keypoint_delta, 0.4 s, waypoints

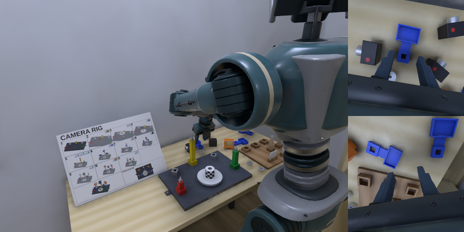R 397 572 1087, 0 100 -1, 54 1 84, 44. L 114 605 1033, -15 93 33, 92 0 40, 44. Base. Camera 662, -2 40 92, 100 6 0

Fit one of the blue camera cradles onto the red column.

R537543567489500512513500492 L500513499498499502499499501 B500500500
